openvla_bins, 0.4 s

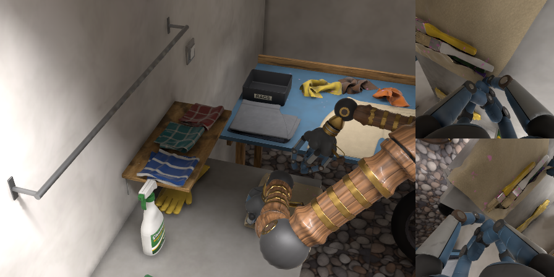R 348 111 1928, -48 75 45, -85 -53 -2, 13, tips 0 -12 175, -25 0 113, 0 20 179, 15 0 152. L 165 275 1762, -17 50 85, 66 70 -28, 0, tips 0 5 175, -25 0 113, -1 -12 179, 15 0 152. Base. Camera 2206, -1 -81 -59

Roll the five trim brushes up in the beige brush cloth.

128 128 128 128 128 128 17 128 128 128 128 128 128 128 128 128 128 128 128 122 118 122 138 127 117 0 128 128 128 128 128 128 128 128 128 128 128 128 128 128 128
